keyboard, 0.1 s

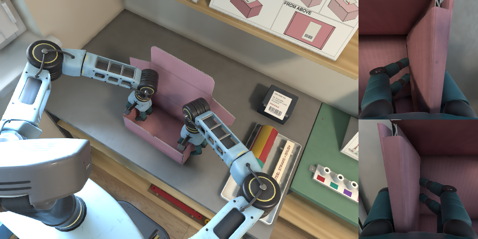R 94 913 379, 2 99 -15, -83 10 54, 4, tips 19 -12 129, 19 8 129, -19 8 128, -19 -12 130. L -127 914 532, -28 96 5, -78 -26 58, 4, tips 19 -3 130, 19 -23 129, -19 -23 129, -19 -2 128. Base. Camera 940, 5 88 48, 100 -5 0

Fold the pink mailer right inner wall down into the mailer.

R> x4 thumb 0 1 -1 index 0 -1 -1 middle 0 -1 -1 ring 0 1 -1 L> x1 thumb 0 3 1 index 0 -4 1 middle 0 -4 1 ring 0 4 2
